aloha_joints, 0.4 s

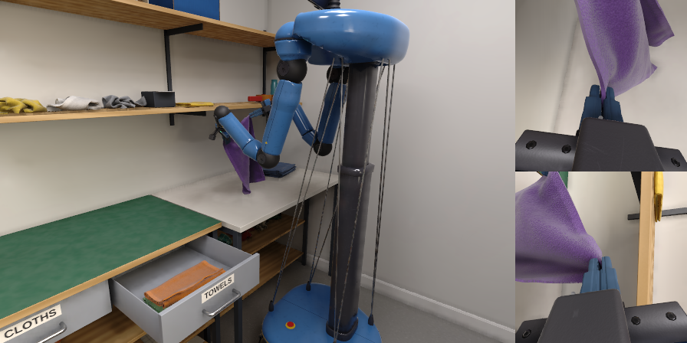R joints 1 4 141 30 -83 -108, 528 -110 1249, 78 49 -39, 34 20 92, 4. L joints -2 11 118 36 -94 -86, 551 72 1126, 43 -59 -68, -84 1 -54, 6. Torso joints 796. Base. Camera -557 1258 1383, 59 -77 -25, -79 -61 1
[-0.029, 0.185, 2.057, 0.621, -1.643, -1.500, 0.07, 0.011, 0.064, 2.461, 0.522, -1.445, -1.878, 0.05, 0.796, 0.000, 0.000, 0.000]

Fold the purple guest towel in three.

[-0.081, 0.150, 2.169, 0.438, -1.568, -1.473, 0.06, -0.066, 0.043, 2.465, 0.328, -1.381, -1.776, 0.07, 0.796, 0.000, 0.000, 0.000]
